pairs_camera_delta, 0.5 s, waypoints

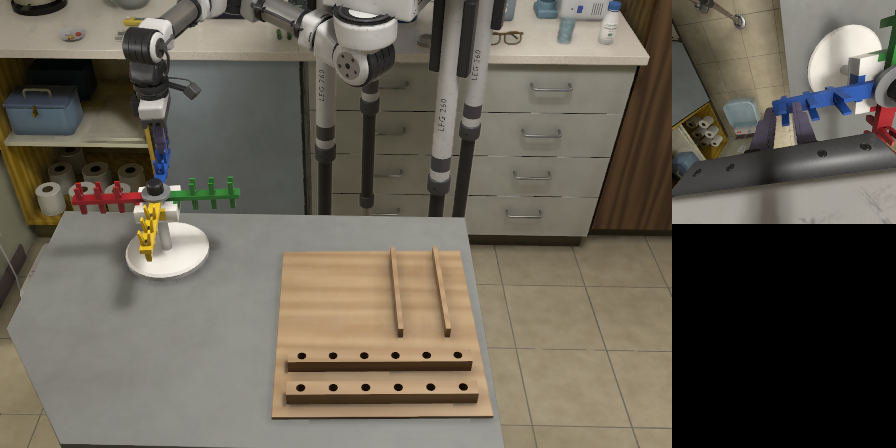R -363 -168 1522, 1 76 64, 8 64 -76, 24. Base. Camera 1030, 0 -76 -64

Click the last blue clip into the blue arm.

position x=+0 y=-61 z=-50 rotation rx=+0.1 ry=-0.4 rz=-0.5 grip=+40 | base forward=+1 left=+0 turn_left=+0.0
